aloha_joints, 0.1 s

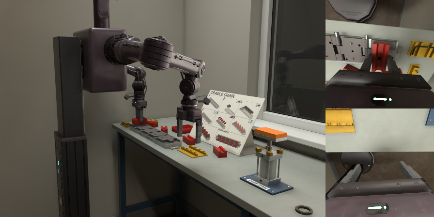R joints 106 98 -121 131 -80 -11 -61, 283 -369 138, -1 0 -100, 7 -100 0, 110. L joints 73 71 -97 111 -71 -13 128, 383 323 77, 0 0 -100, 1 100 0, 40. Torso joints 789. Base. Camera -405 -1378 471, 48 86 -17, 87 -49 0
[1.282, 1.244, -1.685, 1.941, -1.238, -0.224, 2.229, 0.37, 1.849, 1.712, -2.106, 2.290, -1.404, -0.198, -1.070, 1.00, 0.789, 0.000, 0.000, 0.000]

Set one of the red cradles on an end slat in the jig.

[1.275, 1.241, -1.687, 1.935, -1.229, -0.229, 2.227, 0.28, 1.849, 1.713, -2.106, 2.290, -1.404, -0.198, -1.070, 1.00, 0.789, 0.000, 0.000, 0.000]
